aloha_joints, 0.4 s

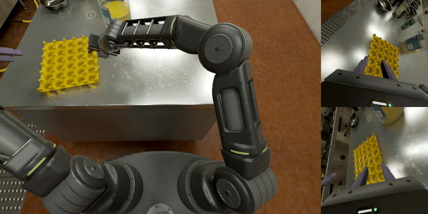R joints -23 55 24 81 123 -23 73, 600 273 164, 45 55 -71, 18 -83 -53, 46. L joints 38 35 -20 61 45 62 127, 575 620 170, 64 -20 -74, 20 -89 40, 46. Torso joints 527. Camera 37 2 716, 46 -1 -89, -1 -100 0
[0.667, 0.605, -0.357, 1.061, 0.786, 1.087, 2.222, 0.42, -0.394, 0.958, 0.415, 1.407, 2.151, -0.403, 1.266, 0.41, 0.527]

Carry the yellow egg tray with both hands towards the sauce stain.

done
